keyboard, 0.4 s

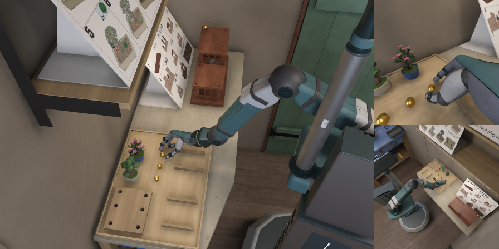R -91 1119 780, -66 65 -38, -50 1 87, 18, tips 15 24 124, 15 70 126, 7 43 75. Base. Camera 2010, 0 77 63, 100 0 0

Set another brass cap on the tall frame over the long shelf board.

> a4 f7 s1 q1 x1
